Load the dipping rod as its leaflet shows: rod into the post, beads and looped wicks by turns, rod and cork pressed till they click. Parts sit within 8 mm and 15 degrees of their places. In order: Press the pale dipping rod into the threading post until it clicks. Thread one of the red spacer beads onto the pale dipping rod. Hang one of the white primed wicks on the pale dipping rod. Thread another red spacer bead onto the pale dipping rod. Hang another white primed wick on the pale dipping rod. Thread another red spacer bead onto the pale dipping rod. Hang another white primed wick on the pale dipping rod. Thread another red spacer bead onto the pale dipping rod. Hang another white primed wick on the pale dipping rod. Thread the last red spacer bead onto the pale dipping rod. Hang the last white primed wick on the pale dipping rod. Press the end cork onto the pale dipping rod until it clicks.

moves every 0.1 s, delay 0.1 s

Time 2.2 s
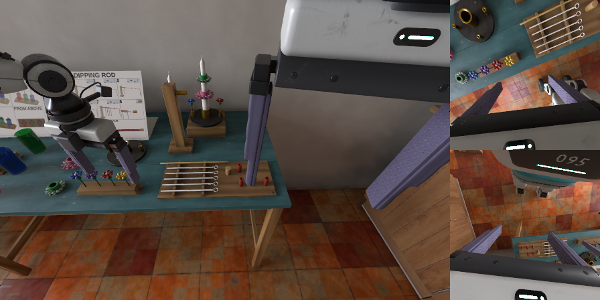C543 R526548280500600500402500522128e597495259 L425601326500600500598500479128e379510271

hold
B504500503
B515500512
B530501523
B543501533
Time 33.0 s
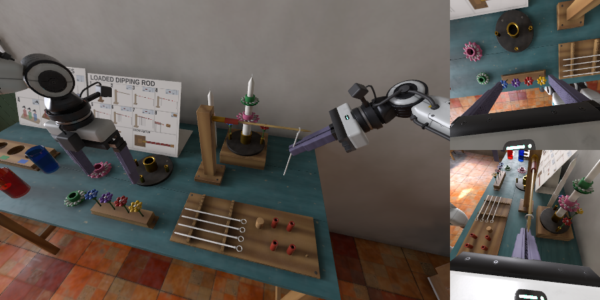C543 R549597348431571516523500597003e613548264 L425601326500600500598500479128e379510271

hold
hold
hold
hold
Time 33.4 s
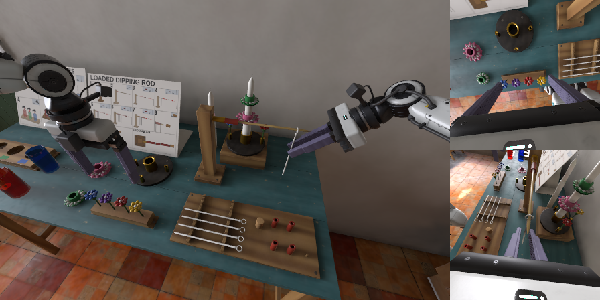C543 R548597348431571516523500597031e612548264 L425601326500600500598500479128e379510271

hold
hold
R510500495
R520502488
R518507475
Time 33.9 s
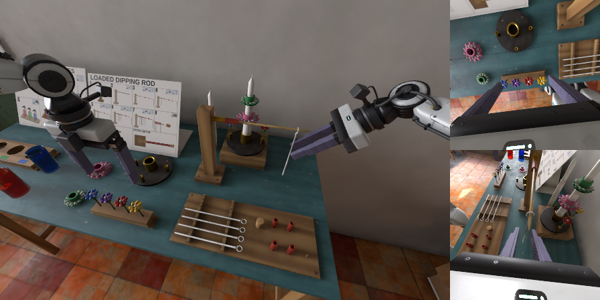C543 R552597346431571516523500597032e613548263 L425601326500600500598500479128e379510271

R510512462
R500517455
R492519452e522502464
R489520451
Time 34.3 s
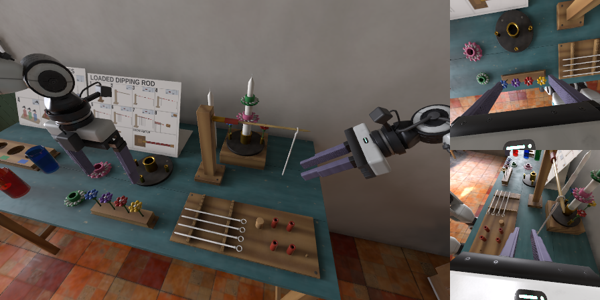C543 R554603330431571517523499597032e624550250 L425601326500600500598500479128e379510271

R489520451
R489521450
R489520451
R490523456
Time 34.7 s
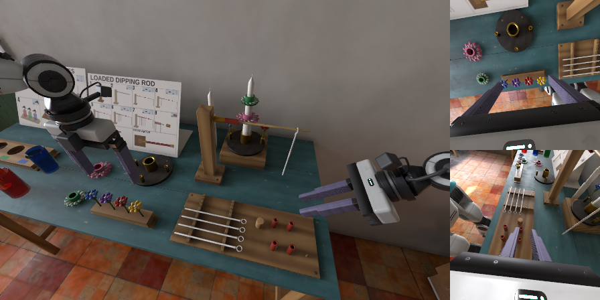C543 R549612308431571517523499597032e631551234 L425601326500600500598500479128e379510271

R490525463
R492524474
R494521485
R496516493
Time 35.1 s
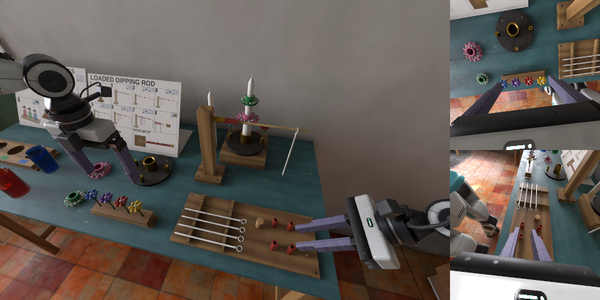C543 R546623294431571517523499597032e633553224 L425601326500600500598500479128e379510271

R498510498
R499505500
hold
R500500500
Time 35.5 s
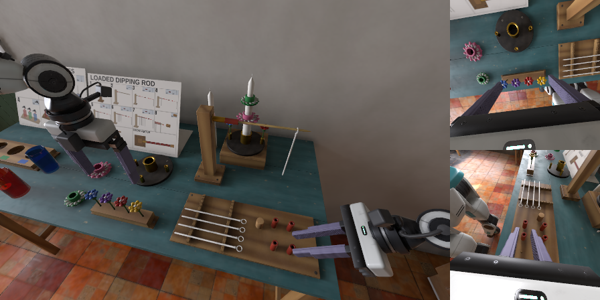C543 R545627293431571516523500597032e633555224 L425601326500600500598500479128e379510271

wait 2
R498510501e498502506
R496520501e497505509
R496521501
R498517500
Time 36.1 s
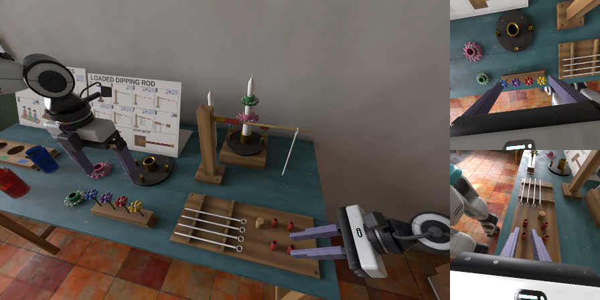C543 R544631293431571516522500597032e632556226 L425601326500600500598500479128e379510271

R499509500
hold
hold
R500500500500500500468
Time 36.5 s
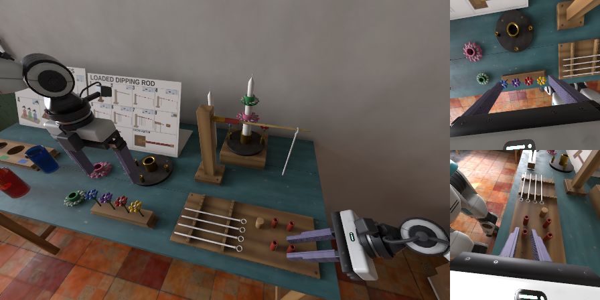C543 R543635293431571516522500597032e632558227 L425601326500600500598500479128e379510271

hold
hold
hold
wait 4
R500489500
